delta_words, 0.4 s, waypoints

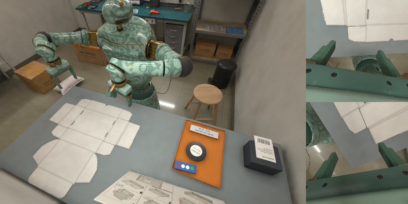R -532 572 673, 8 100 -4, -56 2 -83, 94. L -179 571 515, -9 100 4, -82 -9 56, 94. Base. Camera 1534, -2 75 66, 100 3 0

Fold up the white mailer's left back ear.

R right 0 L right 0 B523493524
